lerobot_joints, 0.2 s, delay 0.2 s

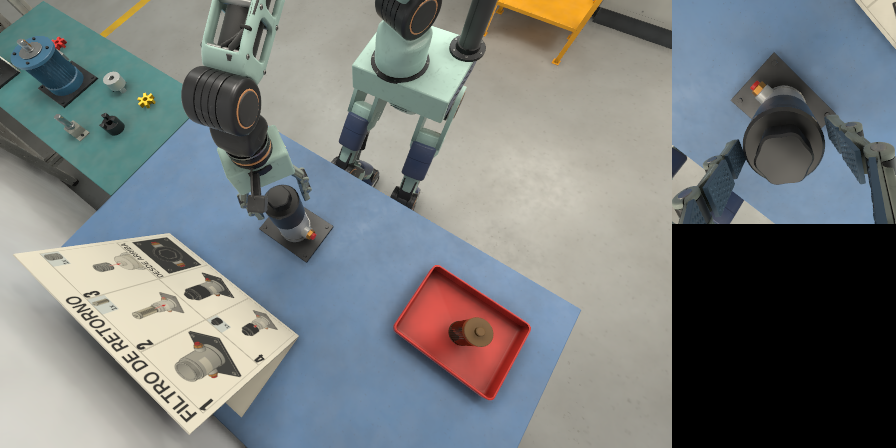R joints 25 25 31 94 -14 65 134, 529 -16 159, 0 0 -100, 82 -58 0, 87. Torso joints 289. Camera 673 250 721, -26 -24 -93, -52 85 -8
{"j1.pos": 24.9, "j2.pos": 25.3, "j3.pos": 30.5, "j4.pos": 93.5, "j5.pos": -13.8, "j6.pos": 65.0, "j7.pos": 134.4, "grip.pos": 63, "t1.pos": 289.5}

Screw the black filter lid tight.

{"j1.pos": 25.0, "j2.pos": 25.1, "j3.pos": 30.6, "j4.pos": 93.2, "j5.pos": -13.7, "j6.pos": 65.5, "j7.pos": 134.1, "grip.pos": 72, "t1.pos": 289.5}
